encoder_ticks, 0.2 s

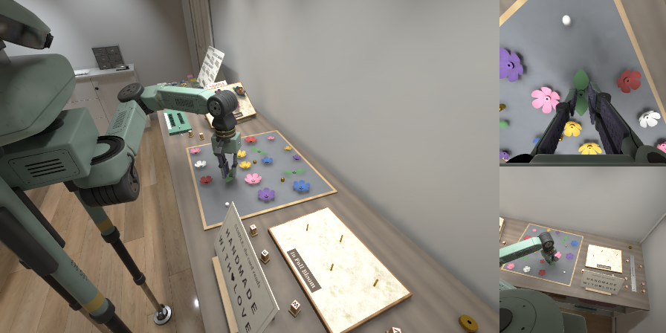R joints -80 104 73 130 68 93 74, 562 68 921, 0 0 -100, -80 60 0, 19. Torso joints 617. Base. Camera 397 -567 1406, 29 76 -58, 92 -38 -4
1139,3234,2881,3528,2823,3109,2887,19,617,0,0,2048

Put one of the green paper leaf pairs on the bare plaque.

1157,3239,2879,3522,2818,3109,2880,18,617,0,0,2048
